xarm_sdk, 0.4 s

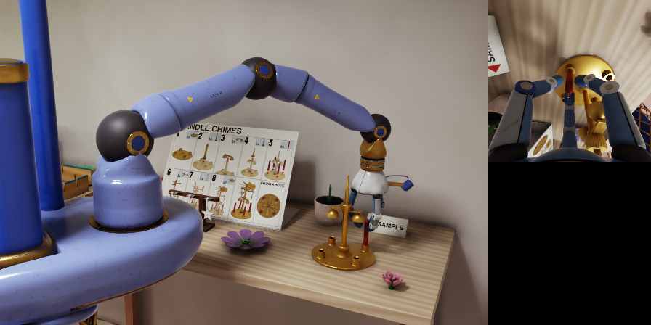R 665 -81 85, 1 2 -100, -98 -18 -1, 21, tips 0 -20 146, 16 9 146, -16 9 146. Base. Camera -286 -985 598, 52 81 -27, 85 -53 1
arm.set_servo_cartesian([665.4, -81.1, 84.8, -179.3, 1.2, -79.8])
arm.set_gripper_position(128)
arm.move_thumb(0.0, -19.9, 146.1)
arm.move_index(15.8, 8.5, 146.3)
arm.move_middle(-16.1, 8.8, 146.0)
base.move(0.0, 0.0, 0.0)

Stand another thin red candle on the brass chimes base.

arm.set_servo_cartesian([665.6, -81.1, 98.5, -179.3, 1.2, -79.8])
arm.set_gripper_position(153)
arm.move_thumb(0.0, -20.5, 145.9)
arm.move_index(18.8, 10.0, 146.5)
arm.move_middle(-18.2, 9.9, 146.1)
